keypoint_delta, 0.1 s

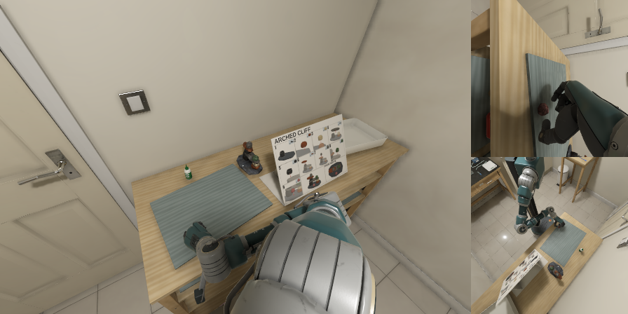R -113 645 293, 21 81 55, -94 1 34, 26, tips 16 18 107, 16 76 108, 6 44 74, -10 40 66, -21 39 60. Base. Head -57 41. Camera 671, 0 66 75, 100 0 0

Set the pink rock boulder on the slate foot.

R500505500504501499496501502t500500500i500500500m500500500l500500500 B500500500 E501500
